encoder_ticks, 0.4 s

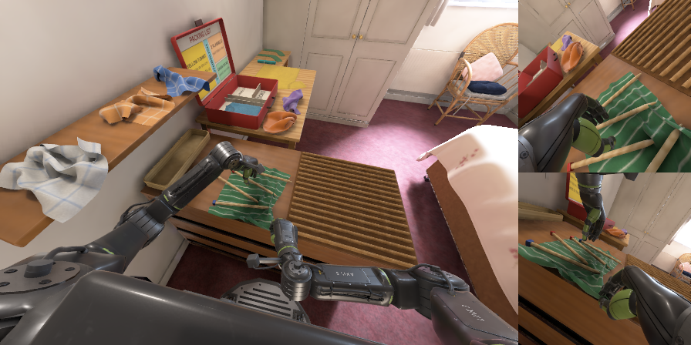R joints 36 27 -98 121 -25 -83 104, 335 18 710, 29 28 -91, 95 2 31, 0, tips 15 45 122, 21 56 125, 4 56 124, -13 53 122, -28 54 109. L joints 33 28 -37 102 30 -80 26, 510 139 763, -8 -2 -100, -96 26 7, 33, tips 15 -23 125, 21 -71 125, 4 -71 126, -12 -71 122, -28 -73 109. Torso joints 351. Base. Head 12 50. Camera 97 16 1315, 63 13 -77, 21 -98 0
2459,2351,935,3425,1769,1101,3230,0,15,45,122,21,56,125,4,56,124,-13,53,122,-28,54,109,2418,2365,1630,3211,2391,1141,2342,33,15,-23,125,21,-71,125,4,-71,126,-12,-71,122,-28,-73,109,351,0,0,2048,2184,2617

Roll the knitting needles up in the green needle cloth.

2459,2351,935,3425,1769,1101,3230,0,17,55,118,20,48,122,4,54,123,-13,53,122,-28,54,109,2429,2372,1609,3211,2453,1162,2245,25,15,-28,124,21,-68,125,4,-68,126,-12,-69,122,-28,-70,109,351,0,0,2048,2182,2617
